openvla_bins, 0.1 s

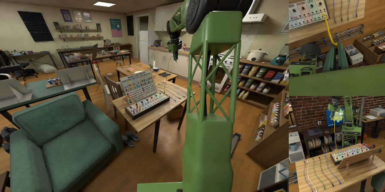R 268 -304 818, 25 75 61, 75 -55 37, 9. Base. Head -2 35. Camera 1493, 0 -82 -57

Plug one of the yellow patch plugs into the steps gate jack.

134 126 130 128 128 128 0 125 132 129 128 128
